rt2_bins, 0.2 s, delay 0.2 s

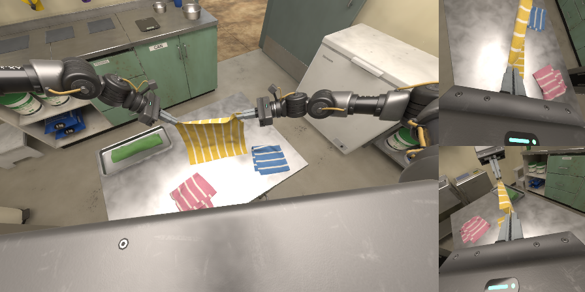R 517 -132 1058, 15 94 -32, 99 -16 -2, 2. L 520 131 1060, -3 -67 -74, -100 1 3, 2. Base. Head -7 60. Camera 116 2 1535, 49 -7 -87, -12 -99 1

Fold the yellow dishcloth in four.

0 140 128 113 124 127 129 252 140 128 113 127 127 130 253 128 128 128 128 128
